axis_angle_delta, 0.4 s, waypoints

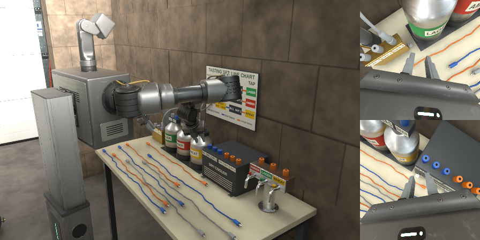R 527 -163 234, 55 13 -83, 52 -83 21, 27. L 608 357 141, 47 -31 -83, -76 -61 -21, 27. Base. Camera -467 -1131 785, 63 71 -30, 74 -67 -2

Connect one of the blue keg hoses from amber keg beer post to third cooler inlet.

right position: -6.9 -12.9 -5.5; rotation: -0.62 0.61 0.49 27.3
left position: -4.9 -4.8 -2.1; rotation: 0.79 0.36 -0.50 26.8
base: 0.0 0.0 0.0
